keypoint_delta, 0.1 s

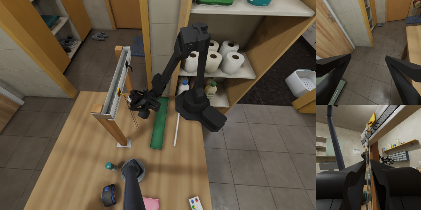R -101 425 251, -47 -49 -73, -85 1 53, 7. L -671 405 -92, -38 45 81, 92 31 26, 66. Camera 654, 0 85 53, 100 0 0

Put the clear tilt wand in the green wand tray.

R504499499494500505505499498 L500500500500500500500500500
